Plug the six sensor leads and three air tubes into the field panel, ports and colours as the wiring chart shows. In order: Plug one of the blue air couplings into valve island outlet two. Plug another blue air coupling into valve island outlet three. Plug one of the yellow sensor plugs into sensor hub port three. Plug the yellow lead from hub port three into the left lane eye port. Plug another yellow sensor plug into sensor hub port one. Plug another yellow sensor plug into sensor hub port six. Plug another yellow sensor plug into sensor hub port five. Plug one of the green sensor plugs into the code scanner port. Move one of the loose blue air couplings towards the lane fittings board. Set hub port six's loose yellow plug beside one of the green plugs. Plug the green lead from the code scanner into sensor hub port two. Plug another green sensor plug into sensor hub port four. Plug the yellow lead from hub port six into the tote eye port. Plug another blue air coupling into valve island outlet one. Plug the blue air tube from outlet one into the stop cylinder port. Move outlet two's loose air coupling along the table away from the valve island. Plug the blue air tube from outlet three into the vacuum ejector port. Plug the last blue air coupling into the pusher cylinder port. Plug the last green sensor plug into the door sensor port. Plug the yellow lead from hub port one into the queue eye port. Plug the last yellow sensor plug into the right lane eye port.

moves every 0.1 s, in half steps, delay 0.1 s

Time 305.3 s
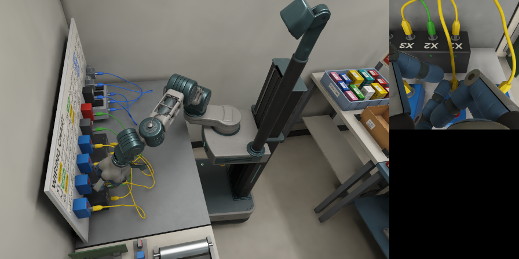C551 R440724364459591490453470417033t500469628i476500598m500521654r480500654e505658428

R486502499
R484502499
R482502499
R480502499
R480502499
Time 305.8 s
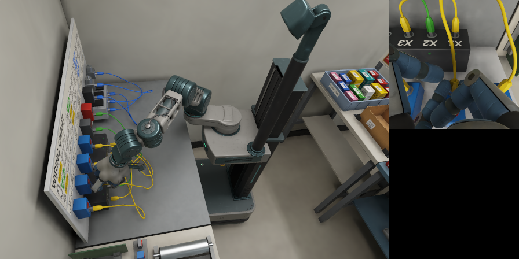C551 R438725363459591491453470417033t500469628i476500598m500521654r480500653e504659427

hold
hold
R492500501
R498500502
R498500502
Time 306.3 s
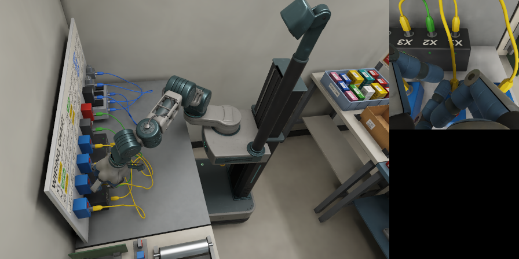C551 R439725364459591491453470417033t500469628i476500598m500521654r480500653e504659427

R498500502
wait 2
Rm500505499r495500499
hold
Rm500505499r495500499
Rm500505499r495500499
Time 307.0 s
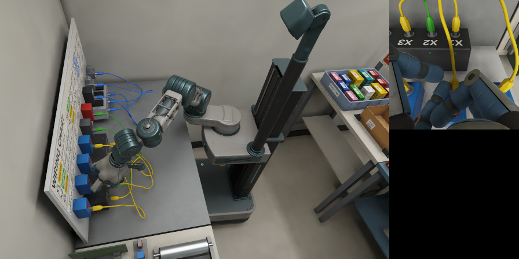C551 R438724364458590490453470417036t500469628i476500598m500524653r477500653e504659428

Rm500506500r494500499
Rm500505502r494500502
Rm500500502r499500502
Rm500497502r503500502
Rm500498502r503500502
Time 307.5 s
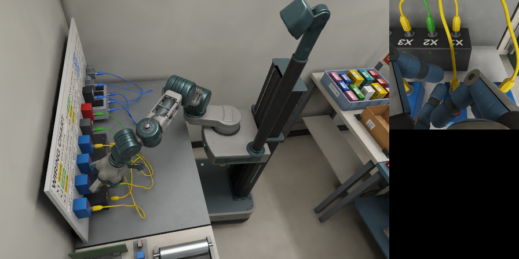C551 R438725364459591491453470417042t500469628i476500598m500530654r470500654e504659428

Rm500500502r501500502
Rm500502502r499500502
Rm500502502r497500502
R500496504r498500502
R505482516
R510466535
R514462563
